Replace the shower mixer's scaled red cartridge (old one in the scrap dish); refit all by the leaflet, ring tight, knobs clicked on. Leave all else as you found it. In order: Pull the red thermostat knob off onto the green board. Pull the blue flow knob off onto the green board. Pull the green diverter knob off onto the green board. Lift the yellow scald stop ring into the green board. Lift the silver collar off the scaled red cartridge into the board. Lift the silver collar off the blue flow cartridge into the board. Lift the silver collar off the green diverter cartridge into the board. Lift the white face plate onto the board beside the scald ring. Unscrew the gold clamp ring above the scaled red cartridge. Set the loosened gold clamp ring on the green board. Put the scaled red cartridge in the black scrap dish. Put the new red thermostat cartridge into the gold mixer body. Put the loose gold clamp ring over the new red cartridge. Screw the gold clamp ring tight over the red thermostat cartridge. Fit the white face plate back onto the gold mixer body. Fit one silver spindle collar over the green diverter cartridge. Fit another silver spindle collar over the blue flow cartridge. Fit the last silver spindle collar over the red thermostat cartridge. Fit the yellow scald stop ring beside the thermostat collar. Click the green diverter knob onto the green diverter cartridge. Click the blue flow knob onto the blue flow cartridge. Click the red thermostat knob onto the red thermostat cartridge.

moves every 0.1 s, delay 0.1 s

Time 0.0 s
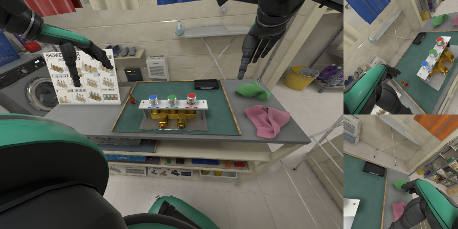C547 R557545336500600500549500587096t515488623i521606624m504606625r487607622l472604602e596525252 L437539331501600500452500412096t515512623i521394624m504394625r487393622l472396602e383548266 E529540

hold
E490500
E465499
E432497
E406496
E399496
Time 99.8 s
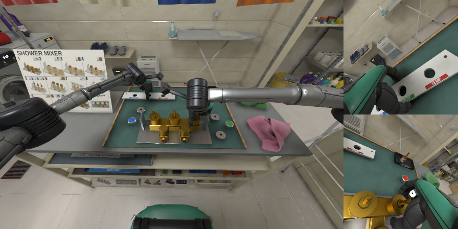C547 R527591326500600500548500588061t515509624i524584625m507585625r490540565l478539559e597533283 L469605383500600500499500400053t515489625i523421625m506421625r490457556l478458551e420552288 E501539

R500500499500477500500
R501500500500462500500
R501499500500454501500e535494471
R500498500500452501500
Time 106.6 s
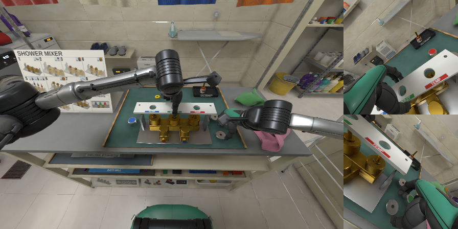C547 R557597315500600500499500600055t515512624i524582626m506582626r490540566l479539560e627535244 L506575327500600500498500400053t515488624i524421625m506421626r490457556l478458551e421543290 E501539

R499520500t500505500i500495500 L500513501
R500518500i500495500m500495500e498501505 L500514500
R500510500501500500500t500504500i500495500m500495500 L499513500
Rt500504500i500495500m500495500 L499510499
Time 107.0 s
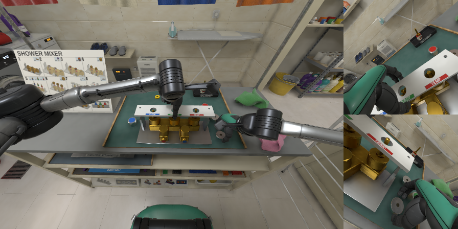C547 R556605315500600499499501600046t515516624i524577626m506577626r490540566l479539560e627536245 L505580327498600501500501400053t515488624i524421625m506421626r490457556l478458551e421545290 E501539

Rt500504500i500494500m500495500 L499507499e499500499
Rt500504500i500494500m500494500 L500505500e499499500
Rt500504500i500494500m500495500 L500504500
Rt500501500i500499500m500499500
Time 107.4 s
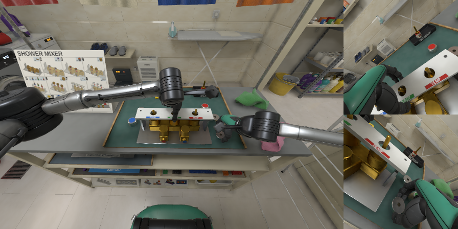C547 R556605315500600500499500600037t515519625i524571626m506571626r490540566l479539560e627536245 L505584327498600501500501400053t515488624i524421625m506421626r490457556l478458551e421546290 E501539

Rt500508499i499496499m500497499l500500499 L500501500
Rt501517496i499493498m500494497r500500497l500500498
Rt502523494i499489497m499490496l500500497
Rr500500497l501500497
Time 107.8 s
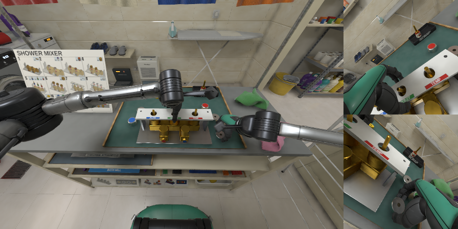C547 R556605315500600500499500600035t515520625i524570626m506570626r490540566l479539559e627536245 L505585327498600501500501400053t515489624i524421625m506421626r490457556l478458551e421546289 E501539

Rt502522495i498487497m500489497r500500497
Rl501501497 L500500499
Rr500500497 L500503499t502480498i499510499m500510498
L500505499t501492500i500504500m500504500
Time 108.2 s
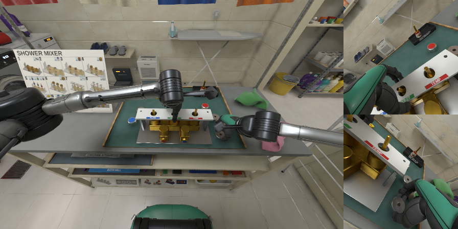C547 R556605315500600500499500600032t515522624i524569626m506569625r491540561l480539556e627536245 L505585327498600501500501400053t515488624i524421625m506421626r490457556l478458551e421546289 E501539

Rt502522494r499500497l500500498 L500505499t500501500i500499500m500499500
Li500499500m500499500
Lt500501500i500498500m500498500
Rr500501499l500501499 Lt500502500i500498500m500498500
